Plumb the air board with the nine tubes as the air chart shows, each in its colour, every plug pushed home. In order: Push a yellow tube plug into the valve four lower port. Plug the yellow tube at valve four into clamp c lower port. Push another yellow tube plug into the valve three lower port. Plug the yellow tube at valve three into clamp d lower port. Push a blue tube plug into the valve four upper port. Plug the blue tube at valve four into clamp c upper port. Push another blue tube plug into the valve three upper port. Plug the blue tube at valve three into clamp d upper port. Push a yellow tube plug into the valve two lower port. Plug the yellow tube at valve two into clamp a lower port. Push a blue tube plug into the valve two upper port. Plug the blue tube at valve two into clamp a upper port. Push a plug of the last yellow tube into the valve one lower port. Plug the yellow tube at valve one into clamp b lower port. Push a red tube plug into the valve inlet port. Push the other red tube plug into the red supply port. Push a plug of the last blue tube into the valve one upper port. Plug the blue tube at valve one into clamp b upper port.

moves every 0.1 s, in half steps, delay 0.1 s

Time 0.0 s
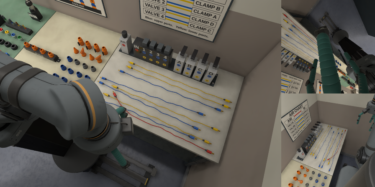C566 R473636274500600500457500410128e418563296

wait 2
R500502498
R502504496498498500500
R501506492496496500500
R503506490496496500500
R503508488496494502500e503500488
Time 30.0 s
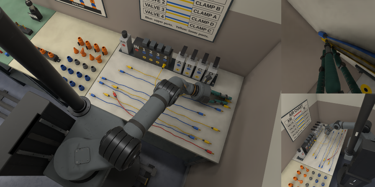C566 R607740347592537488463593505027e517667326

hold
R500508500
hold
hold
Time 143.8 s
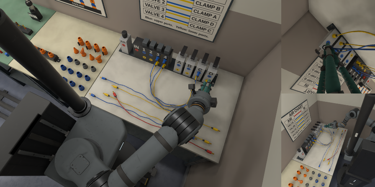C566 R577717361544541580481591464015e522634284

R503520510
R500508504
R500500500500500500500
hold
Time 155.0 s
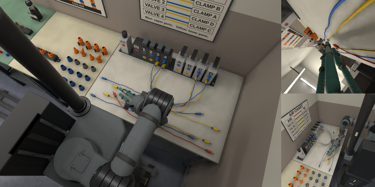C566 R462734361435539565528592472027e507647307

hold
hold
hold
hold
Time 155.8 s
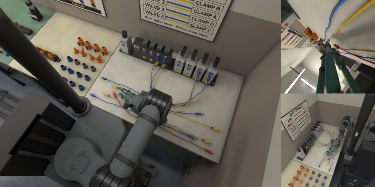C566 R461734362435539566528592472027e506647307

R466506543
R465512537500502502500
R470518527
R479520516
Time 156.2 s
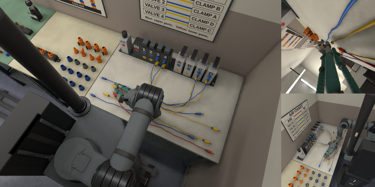C566 R454736370435539566527592472027e500648313

R487516507
R492514503
R498510502500500498473
R500510500
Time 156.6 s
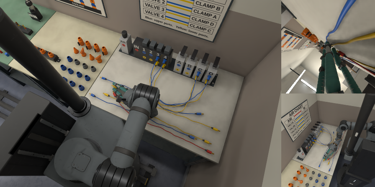C566 R451740372435539566527592472027e497652315

R500510500
hold
hold
hold
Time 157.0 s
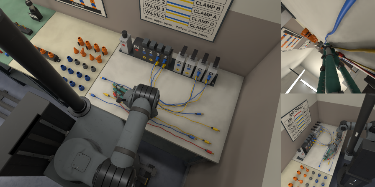C566 R451740372435539566527592473017e497653316

hold
hold
hold
hold
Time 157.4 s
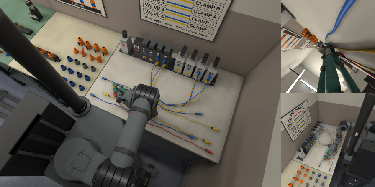C566 R451740372435539566527592473016e497653316

hold
hold
hold
hold
hold
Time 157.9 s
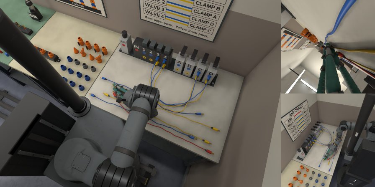C566 R451741372435539566527592472015e497653316

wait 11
R506488503498504500500
R515468511498508500500e495468488
R526448524500514500500
R536438539500520500500
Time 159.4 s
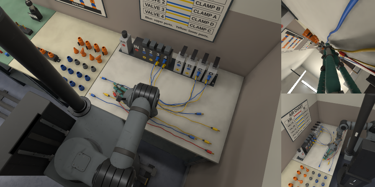C566 R452738373438539567526592471015e496650314

R541444551500528500500
R545454558500534500500
R545462558500536500500
R545466556500536500500
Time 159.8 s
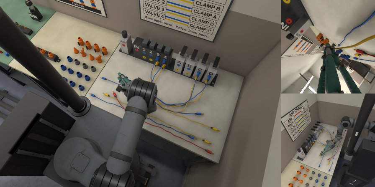C566 R461726383452540578520592466015e493639313

R545468552500538500500
R544470546500538500500
R544474542500538500500
R543480538500538498500
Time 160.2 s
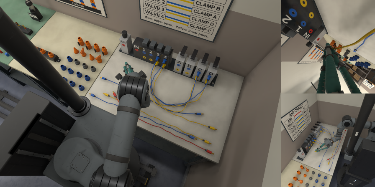C566 R470719395474540588510592461015e486632313

R543486532500538498500
R540490527500538500500
R540496519500538500500
R541504512500538498500
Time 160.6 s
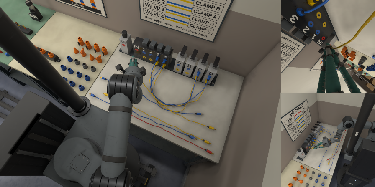C566 R479715402499540591499591460015e478630314

R543518506500538498500
R542528500500538498500
R543538492500538500500e470536523
R541542488498536500500e474536526
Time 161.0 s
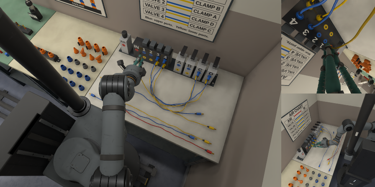C566 R489718404524540588488591461015e471634316

R535550487498534498500
R527554488500530498500
R518546500500520498500
R513534511500510498500
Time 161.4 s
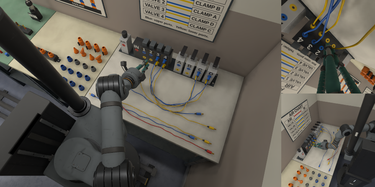C566 R496728402545541579479591465015e466643320

R507520511
hold
hold
hold
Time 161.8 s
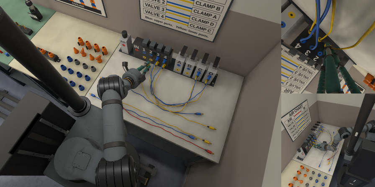C566 R498733403549541577478591466015e465649323

hold
hold
hold
hold
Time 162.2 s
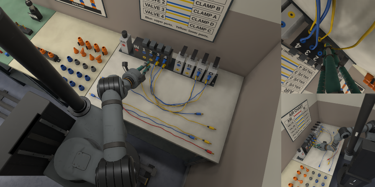C566 R498733403549541577478591466015e465648323

hold
hold
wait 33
R504500504502496498500
R507500507506492497500
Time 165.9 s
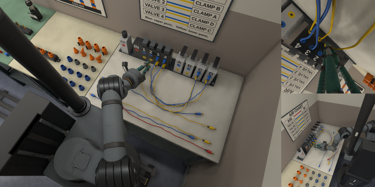C566 R498733403548541578478591466015e465648323

R509500509506492497500
R507500507
R505500510
R505500512500498500500
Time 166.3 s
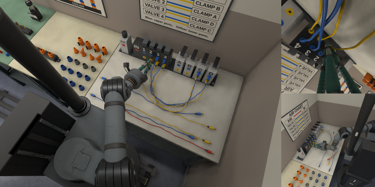C566 R499733405546538581481593468015e468651322

R507500513
R507498513
R509498515
R512498517
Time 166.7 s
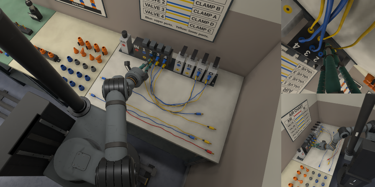C566 R500733408545538581481593467015e469651323

R510498517
R512498519
R512498519
hold
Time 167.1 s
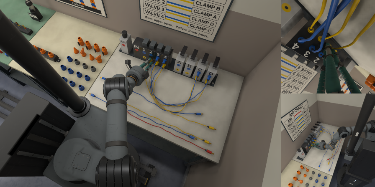C566 R501733409545538581481592466015e470651324

R507498509
R504498504
R502500498
R499500494
hold
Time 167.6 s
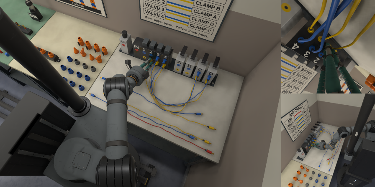C566 R501733409545538581481592467015e470651324

R497500494
hold
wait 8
R499500494500500500514
R500500496500500500512
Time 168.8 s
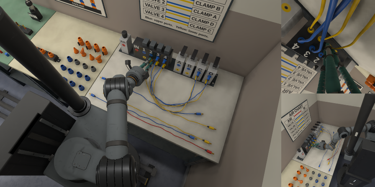C566 R501733409545537581481593468015e470652324

R500500498
hold
hold
hold
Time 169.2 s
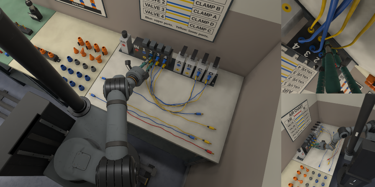C566 R501733409545537581481593468027e470652323

hold
hold
hold
R497482494500502500500
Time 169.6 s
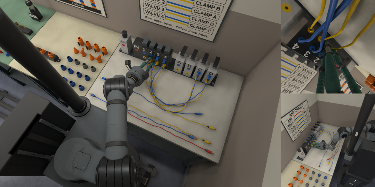C566 R501733409545537581481593468027e470652324

R493458487500504500500
R488432479500506500500
R493420470500508500500
R516428454500516500500
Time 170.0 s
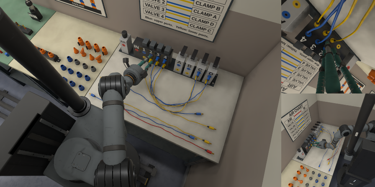C566 R499722405547537580480593468027e468644321

R545448438500528500500
R568474428500534500500
R582494425498538500500
R585502420498540500500
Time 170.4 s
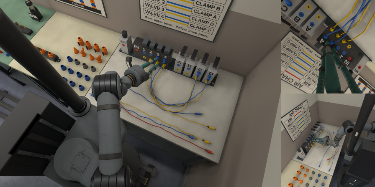C566 R510713392562538569474592472027e466632316

R583504418500538500500
R579506415500538500500
R577506411500536500500
R572510409500536500500e527496512
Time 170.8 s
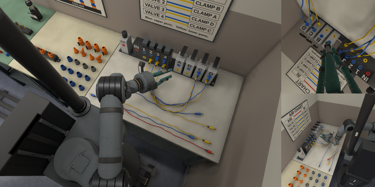C566 R528714375578539549466592480027e470631314

R570512408498536500500
R566512410498534500500
R566514406500534500500
R562516402500532500500
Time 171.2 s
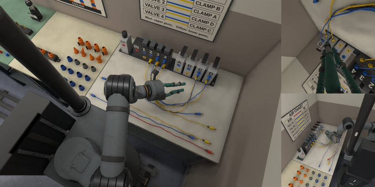C566 R543716355587540528462592489027e476631314

R560518404498530500500
R558520405498530500500
R554520403500530500500
R550522403500528500500
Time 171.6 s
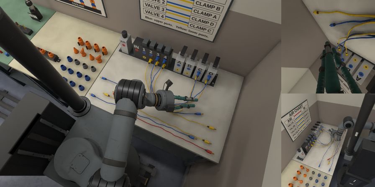C566 R557720335591540507460592497027e484634311

R544526408500526500500
R533538415498524500500
R520548430498520500500
R512546453500514500500
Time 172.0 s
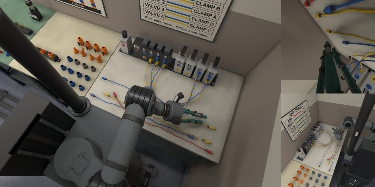C566 R566727315591540490460591504027e492640307

R506538475500508500500
R501522490
hold
R500500500
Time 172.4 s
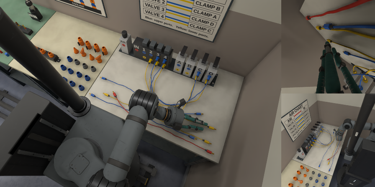C566 R567734310590540485460592506027e495647307

hold
hold
hold
hold
R516502501500502502500
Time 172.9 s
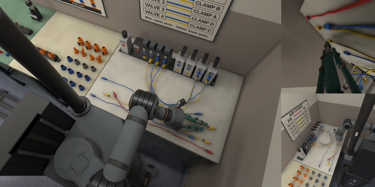C566 R567734310590540485460592506027e495647307

R532506501
R546512498500500504500
R548518494502500502500
R538518493
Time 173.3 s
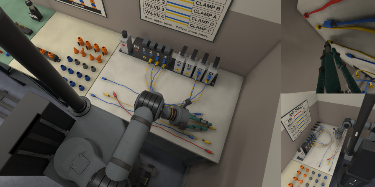C566 R575736310589542484459591507027e500648306

R522520494
R510514497
R502510498500500502473
R500508500
